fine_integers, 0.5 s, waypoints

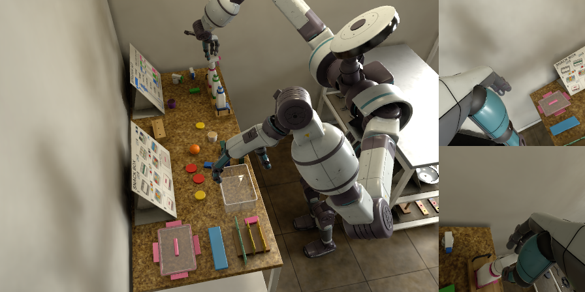R 535 -747 251, -1 1 -100, -65 -76 0, 39, tips 21 28 153, 34 87 155, 9 88 154. L 664 447 633, 0 0 -100, -100 0 0, 119, tips 21 14 152, 30 -130 154, 6 -130 154. Base. Camera 839 1047 1398, -12 -67 -73, -98 21 -3
53546,-74652,25069,-29447,10832,212,3886,2149,2826,15304,3403,8748,15495,916,8757,15445,66438,44746,63285,22191,-22209,-26,11900,2141,1352,15194,2992,-12961,15359,581,-13013,15448,0,0,0

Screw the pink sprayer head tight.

53483,-74596,23477,-31370,-2260,92,3915,2144,2837,15304,3402,8817,15451,915,8782,15443,66378,44656,63270,22213,-22215,0,11900,2138,1351,15194,2992,-12959,15360,581,-13011,15448,86,55,1
